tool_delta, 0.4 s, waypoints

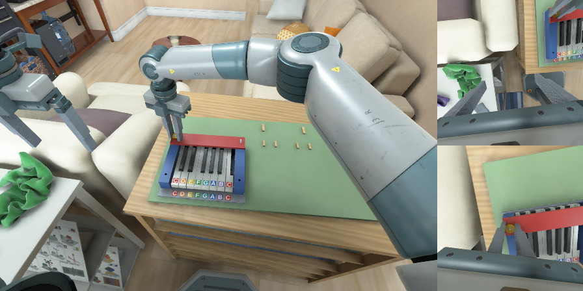R -148 505 465, 0 100 0, 92 0 -38, 23. L -364 350 298, 0 100 0, 100 0 -9, 128. Base. Camera 586, 0 77 64, 100 0 0

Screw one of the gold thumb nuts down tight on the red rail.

R500499500500501629493 L500500500500500500500 B500500500
